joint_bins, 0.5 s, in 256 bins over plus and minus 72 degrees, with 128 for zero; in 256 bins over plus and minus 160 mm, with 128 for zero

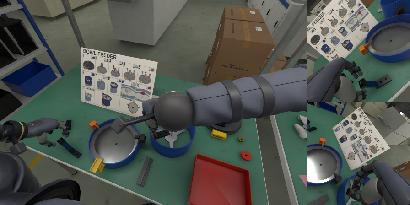R joints 102 6 -97 121 60 -73 86, 362 123 1045, 1 0 -100, 79 61 0, 16, tips 14 31 124, 24 62 125, 7 63 125, -10 43 56, -22 42 51. L joints 75 128 -110 127 93 -23 -22, 250 482 915, 0 0 -100, -98 18 0, 35, tips 15 -22 124, 24 -72 125, 6 -72 125, -10 -40 66, -21 -39 60. Torso joints 729. Base. Head 20 48. Camera 124 27 1439, 63 23 -74, 34 -94 0

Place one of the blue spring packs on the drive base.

128 128 128 128 128 128 128 3 128 128 128 128 128 128 128 128 128 128 128 128 128 128 128 128 126 125 127 126 131 129 91 128 126 128 128 129 128 128 130 128 128 128 128 128 128 128 128 128 128 128 128 128
